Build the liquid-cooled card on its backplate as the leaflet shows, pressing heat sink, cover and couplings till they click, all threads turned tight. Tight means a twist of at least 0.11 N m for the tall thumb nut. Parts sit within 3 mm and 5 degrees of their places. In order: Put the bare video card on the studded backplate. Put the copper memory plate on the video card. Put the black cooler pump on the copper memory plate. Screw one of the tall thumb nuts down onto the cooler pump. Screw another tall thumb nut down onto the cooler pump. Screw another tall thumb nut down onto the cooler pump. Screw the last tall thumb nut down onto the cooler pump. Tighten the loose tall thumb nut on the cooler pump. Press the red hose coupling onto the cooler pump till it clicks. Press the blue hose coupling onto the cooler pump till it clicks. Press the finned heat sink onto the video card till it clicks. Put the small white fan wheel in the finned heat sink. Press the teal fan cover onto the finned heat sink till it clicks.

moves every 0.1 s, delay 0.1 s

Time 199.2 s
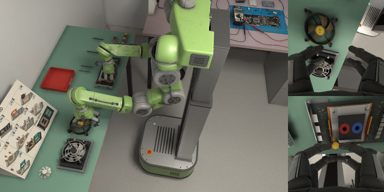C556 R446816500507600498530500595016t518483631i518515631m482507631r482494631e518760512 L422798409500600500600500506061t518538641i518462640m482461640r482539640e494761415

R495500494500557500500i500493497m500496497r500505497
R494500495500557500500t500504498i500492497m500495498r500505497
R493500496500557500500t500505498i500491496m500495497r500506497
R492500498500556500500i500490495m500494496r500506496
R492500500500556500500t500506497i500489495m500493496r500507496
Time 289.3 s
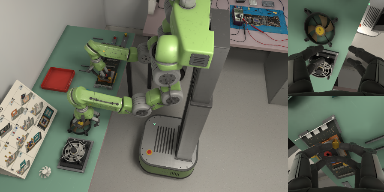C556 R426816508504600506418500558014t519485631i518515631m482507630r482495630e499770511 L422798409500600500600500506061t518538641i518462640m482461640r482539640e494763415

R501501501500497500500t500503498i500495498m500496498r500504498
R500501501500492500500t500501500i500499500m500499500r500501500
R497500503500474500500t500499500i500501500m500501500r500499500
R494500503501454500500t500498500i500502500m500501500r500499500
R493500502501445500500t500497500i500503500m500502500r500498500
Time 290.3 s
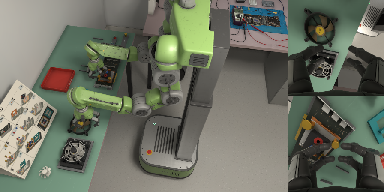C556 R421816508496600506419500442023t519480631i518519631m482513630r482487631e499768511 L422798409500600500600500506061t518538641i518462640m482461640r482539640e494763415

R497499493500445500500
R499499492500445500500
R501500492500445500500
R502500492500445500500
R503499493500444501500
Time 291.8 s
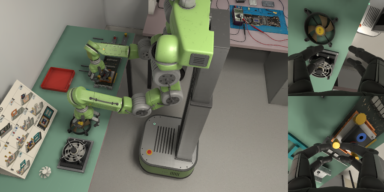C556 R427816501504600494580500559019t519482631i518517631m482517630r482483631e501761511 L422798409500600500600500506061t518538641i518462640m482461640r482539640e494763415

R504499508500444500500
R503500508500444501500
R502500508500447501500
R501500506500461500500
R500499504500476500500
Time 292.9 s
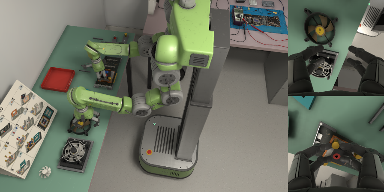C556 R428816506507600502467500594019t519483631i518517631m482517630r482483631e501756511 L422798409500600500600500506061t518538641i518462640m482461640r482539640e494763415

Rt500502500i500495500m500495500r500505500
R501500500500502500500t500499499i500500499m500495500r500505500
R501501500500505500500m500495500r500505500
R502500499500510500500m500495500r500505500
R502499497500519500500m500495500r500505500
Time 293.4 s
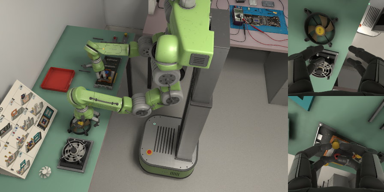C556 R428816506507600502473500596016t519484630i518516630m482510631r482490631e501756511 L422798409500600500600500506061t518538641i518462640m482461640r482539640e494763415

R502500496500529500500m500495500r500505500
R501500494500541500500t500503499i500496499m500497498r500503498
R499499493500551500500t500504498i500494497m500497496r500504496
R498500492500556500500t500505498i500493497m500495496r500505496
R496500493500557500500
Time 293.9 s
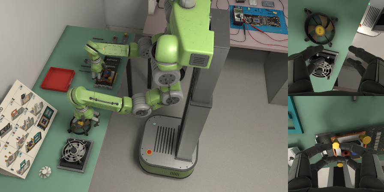C556 R428816503507600497544500590015t519485630i518515630m482506629r482494630e501759511 L422798409500600500600500506061t518538641i518462640m482461640r482539640e494763415

R495500494500557500500t500505499r500505498
R494500495500557500500i500492496m500494497r500506497
R493500497499556500500t500505498i500491496
R493500499499556500500t500506497i500489495m500493496r500507496
R492500500500557500500
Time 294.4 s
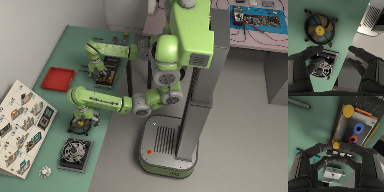C556 R424816500500600492600500504014t519486630i518516631m482506629r482494630e500763511 L422798409500600500600500506061t518538641i518462640m482461640r482539640e494763415

R492501502500557500500t500507497i500488494m500491495r500509495
R493500504500556500500
R494500505500556500500
R495501506500557500500
R497500507500557501500
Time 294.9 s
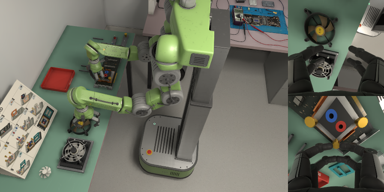C556 R420816502494600496550500414014t519486630i518516631m482506629r482495630e500767511 L422798409500600500600500506061t518538641i518462640m482461640r482539640e494763415

R498500508500557501500
R500501508500556500500
R501501508500556500500
R503500508500557500500
R505500507500557500500
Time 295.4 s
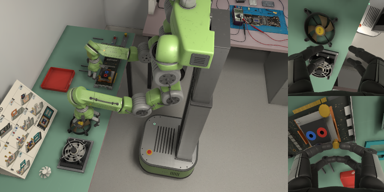C556 R420816506493600503457500410014t519486631i518515631m482506629r482495630e500768511 L422798409500600500600500506061t518538641i518462640m482461640r482539640e494763415

R506501506500557500500
R507501505500557500500
R508500503500557500500
R509500502501557500500
R508500500501554500500
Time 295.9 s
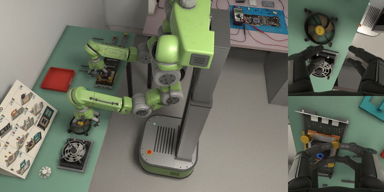C556 R424816509500600507400500495014t519485631i518515631m482506629r482495630e499770511 L422798409500600500600500506061t518538641i518462640m482461640r482539640e494763415

R506500499500541500500
R504501500500526500500
R502501500500512500500
R501500501
R501500501501500500500
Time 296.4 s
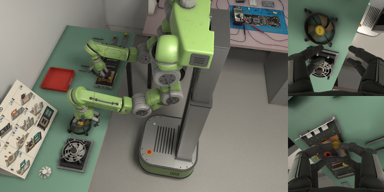C556 R426816508504600505417500556014t519485631i518515631m482506629r482495630e499770511 L422798409500600500600500506061t518538641i518462640m482461640r482539640e494763415

hold
hold
R501501502500498500500t500506497i500491495m500493496r500507496
R500501502500493500500t500502499i500497499m500498499r500502499
R497500503500474500500t500499500i500501500m500501500r500499500
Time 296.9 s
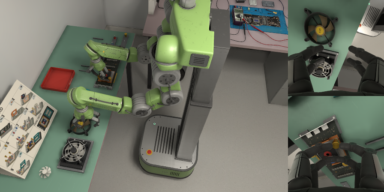C556 R426816508504600506417500555014t519485631i518515631m482506629r482495630e499770511 L422798409500600500600500506061t518538641i518462640m482461640r482539640e494763415

R494501504500455500500t500498500m500501500r500499500
R493501503500446501500t500498500i500503500m500502500r500498500
R493500501501445501500t500497500i500504500m500502499r500498499
R492499499501445500500t500495500i500505500m500506500r500494500
R493499496500445500500t500497500i500503500m500509501r500491500
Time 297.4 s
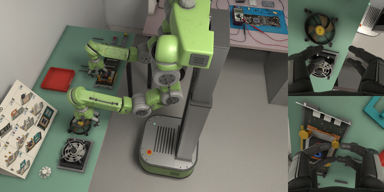C556 R422816509497600507405500470020t519482631i518518631m482508629r482492630e499770511 L422798409500600500600500506061t518538641i518462640m482461640r482539640e494763415

R495499495500445500500t499500500i500500499r500492501
R496499494500445500500t500503500i500498500
R497499493500445501500
R499499493500446501500m500501500
R501499492500446500500i500499500r500499500
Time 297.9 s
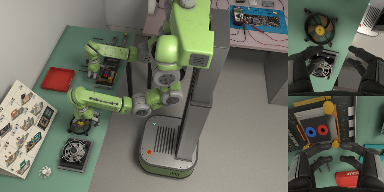C556 R419816506492600502478500402020t519482631i518518631m482517631r482483630e500769511 L422798409500600500600500506061t518538641i518462640m482461640r482539640e494763415

R502499492500445500500
R503499492500445500500
R505500493500445500500
R507500494500445500500
R508499496500445501500
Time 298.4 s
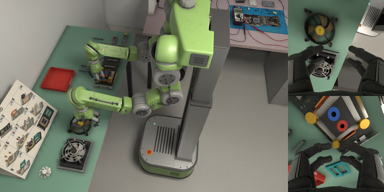C556 R421816501495600494574500432019t519483631i518518631m482517630r482483630e500767511 L422798409500600500600500506061t518538641i518462640m482461640r482539640e494763415

R509499498500445501500
R509499499500445500500
R509500500500445500500
R509500502500445500500
R509499504500445500500
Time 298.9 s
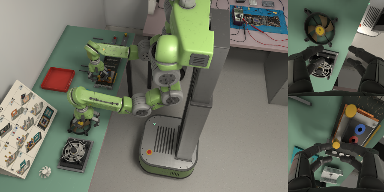C556 R425816500502600492595501530019t519483631i518518631m482517630r482483630e500764511 L422798409500600500600500506061t518538641i518462640m482461640r482539640e494763415

R508499506500445500500
R506499507500445500500
R505500508501445500500
R503499508500445501500
R502499508500448500500
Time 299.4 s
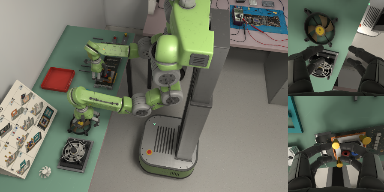C556 R428816503507600498532500595019t519483631i518518631m482517630r482483630e501760511 L422798409500600500600500506061t518538641i518462640m482461640r482539640e494763415

R501499506500461500500
R500499504500476500500
R500500502500488500500
R501500501
hold
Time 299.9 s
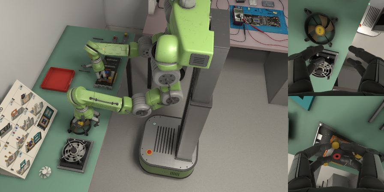C556 R428816506507600502470500595019t519483631i518518631m482517630r482483630e501757511 L422798409500600500600500506061t518538641i518462640m482461640r482539640e494763415

hold
R501500500t500503500i500497500m500497500r500503500
Rt500505500i500495500m500495500r500505500
R501500500500501501500i500495500
R501500500500502501500t500499500i500499500m500495500r500505500
R501500500500505500500i500500499m500495500r500505500
R501500499500510499500m500495500r500505500
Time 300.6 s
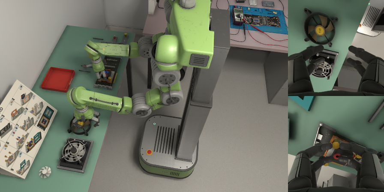C556 R428816506506600502471500596015t519485631i518516632m482512631r482487631e501758511 L422798409500600500600500506061t518538641i518462640m482461640r482539640e494763415

R502500497500519500500m500495500r500505500
R502500495500529500500m500495500r500505500
R501500494500541500500t500502499i500498499m500499499r500501499
R499499493500551500500t500505498i500494498m500496497r500504497
R498499492499556500500
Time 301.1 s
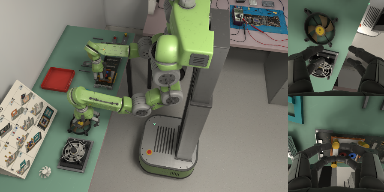C556 R428816504507600499517500599017t519484631i518516630m482507631r482493631e501759511 L422798409500600500600500506061t518538641i518462640m482461640r482539640e494763415

R496500493499557500500t500504499i500493498m500496498r500504498
R495500494500557500500m500496498r500504498
R494500495500557500500
R493501497500556500500i500493497
R493501499500556500500
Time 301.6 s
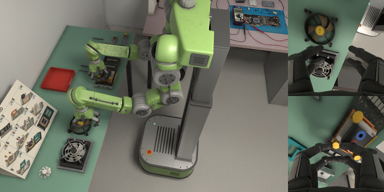C556 R425816500502600493595500532014t519486630i518516631m482506630r482494630e500764511 L422798409500600500600500506061t518538641i518462640m482461640r482539640e494763415

R492501500499557500500
R492501502499557500500
R493501504500556500500
R494501505500556500500
R495501507500557500500
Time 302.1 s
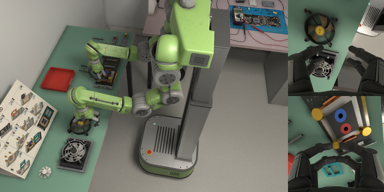C556 R421816501495600494573500432014t519485630i518516631m482506630r482494630e500767511 L422798409500600500600500506061t518538641i518462640m482461640r482539640e494763415

R497501508500557500500
R499500508500556501500
R500500508500556501500
R502501509500557500500
R504501508500557500500
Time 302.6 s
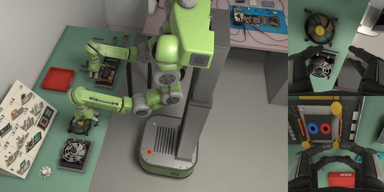C556 R419816505492600501486500401014t519485631i518515631m482506630r482494630e500769511 L422798409500600500600500506061t518538641i518462640m482461640r482539640e494763415

R506501507500557500500
R507501506500556500500t500505498i500492496m500494497r500506497
R508501505500556500500
R509501503500557500500t500507497i500491495m500493496r500507496
R509500501500557500500i500490495m500492496r500508496
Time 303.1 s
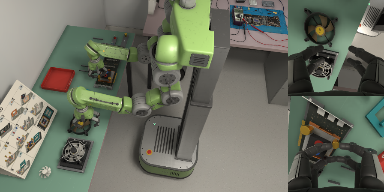C556 R423816509498600507403500476014t519485631i518515630m482506630r482494629e499770511 L422798409500600500600500506061t518538641i518462640m482461640r482539640e494763415

R509500499500554500500t500508496i500489494m500492495r500508495
R507500499501541500500
R504500499501525500500
R502501500500512500500
hold
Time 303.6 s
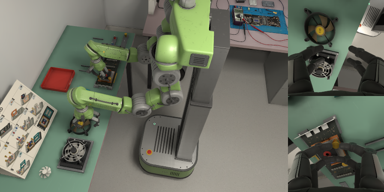C556 R426816508504600506417499556014t519485631i518515631m482506630r482494629e499771511 L422798409500600500600500506061t518538641i518462640m482461640r482539640e494763415

R501500501
hold
hold
R501500501500498500500t500506497i500491495m500494496r500506496
R500500501500492500500t500502499i500497499m500498499r500502499
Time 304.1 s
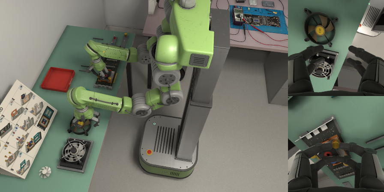C556 R427816508504600506419500559014t519485631i518515631m482506630r482494629e499771511 L422798409500600500600500506061t518538641i518462640m482461640r482539640e494763415

R497501503500473500500t500499500i500501500m500501500r500499500
R494501503500454500500t500498500
R493500502501445500500t500498500i500503500m500502500r500498500
R492500501501442500500t500497500i500503500m500502500r500498500
R492499499500443500500t500496500i500505500m500506500r500494500
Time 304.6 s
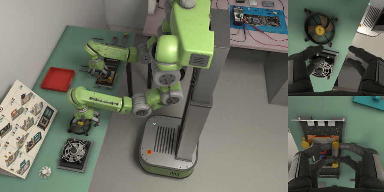C556 R424816509500600507400500502017t519483630i518516631m482507630r482492630e499770511 L422798409500600500600500506061t518538641i518462640m482461640r482539640e494763415

R493499497500444500500t500499500i500503500m500509500r500491500
R495499495500443501500i500501500
R496499493500443501500t500502500i500498500m500505501r500495501
R497499493500444500500
R499499492500444500500
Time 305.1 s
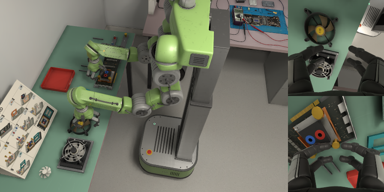C556 R420816507493600503452500413022t519482630i518519631m482516630r482484630e500769511 L422798409500600500600500506061t518538641i518462640m482461640r482539640e494763415

R500499492500444501500m500501500
R503499492500443501500
R505500492500443500500
R506500493500444500500
R507499495500444500500
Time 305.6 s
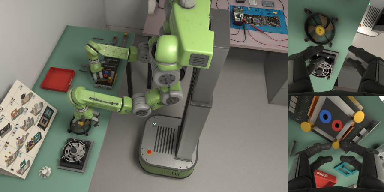C556 R420816502493600496554500416020t519482630i518518630m482517631r482483631e500768511 L422798409500600500600500506061t518538641i518462640m482461640r482539640e494763415

R508499497500443500500
R509499498500443500500
R510500499500443501500
R510499501500443501500
R509499503500443500500
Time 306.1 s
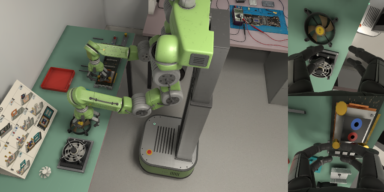C556 R424816500500600492600500508020t519482630i518518630m482518630r482483631e500765511 L422798409500600500600500506061t518538641i518462640m482461640r482539640e494763415

R508499505500444500500
R507500506500444500500
R506500507500443500500
R504499508500443500500
R502499509500443501500
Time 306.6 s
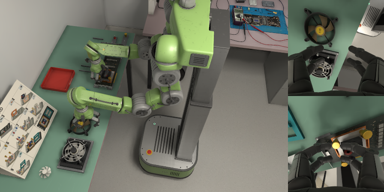C556 R428816502507600496540500592020t519482630i518518630m482518630r482483631e501761511 L422798409500600500600500506061t518538641i518462640m482461640r482539640e494763415

R501500509500446501500
R500500507501460500500e500490500
R499499504501475500500
R500499501500488500500
hold
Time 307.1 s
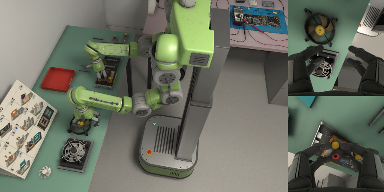C556 R428816506507600503459500591020t519482630i518518630m482518630r482483631e501756511 L422798409500600500600500506061t518538641i518462640m482461640r482539640e494763415

hold
hold
R502500500t499505500i500495500m500495500r500505500
hold
R501500499500501500500i500495500m500495500r500505500
R501500499500502500500t500499500i500500499m500495500r500505500
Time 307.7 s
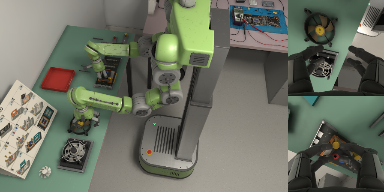C556 R428816506507600503457500590015t518485631i518516631m482514631r482487631e501757511 L422798409500600500600500506061t518538641i518462640m482461640r482539640e494763415

R501501499500505500500i500500499m500495500r500505500
R501501499500510500500m500495500r500505500
R502500497500519500500m500495500r500505500
R502499496500528500500m500495500r500505500
R502499494500539500500t500505498i500494498m500496497r500505497
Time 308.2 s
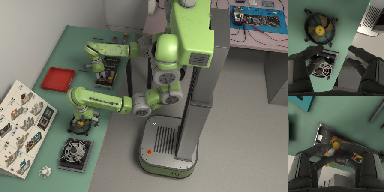C556 R428817505507600502478500598017t518484631i518517630m482507631r482493631e501757511 L422798409500600500600500506061t518538641i518462640m482461640r482539640e494763415

R501499493500548500500
R500499492499551500500t500505498i500493497m500495496r500505496
R498500493499552500500
R497501493500552500500m500495498
R496501494500552500500
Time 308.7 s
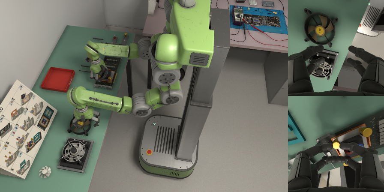C556 R427816501506600495564500576014t518486630i518516630m482507630r482495630e500761511 L422798409500600500600500506061t518538641i518462640m482461640r482539640e494763415

R495501495500552500500
R494501497500552500500
R493500499499552500500
R493501500499552500500
R494501502500552500500t500505498i500492497m500494497r500506497
